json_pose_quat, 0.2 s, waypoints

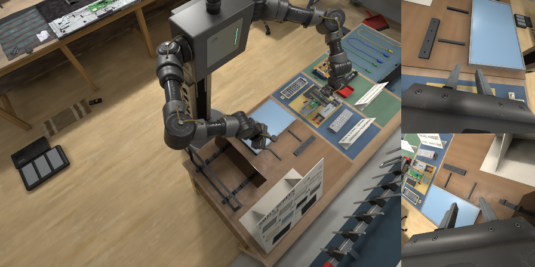R 579 -103 227, 34 50 -80, 61 -76 -22, 49. L 571 294 97, -6 -71 -70, -100 8 0, 34. Base. Camera 689 -577 1121, -36 26 -90, 64 77 -3
{"right": {"position": [0.579, -0.103, 0.227], "rotation": [0.198, -0.905, -0.285, -0.247], "gripper": 0.049}, "left": {"position": [0.571, 0.294, 0.097], "rotation": [0.283, 0.625, -0.679, 0.260], "gripper": 0.034}, "base": [0.000, 0.000, 0.000]}

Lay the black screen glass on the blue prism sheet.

{"right": {"position": [0.580, -0.136, 0.236], "rotation": [0.155, -0.923, -0.221, -0.274]}, "base": [0.000, 0.000, -0.001]}
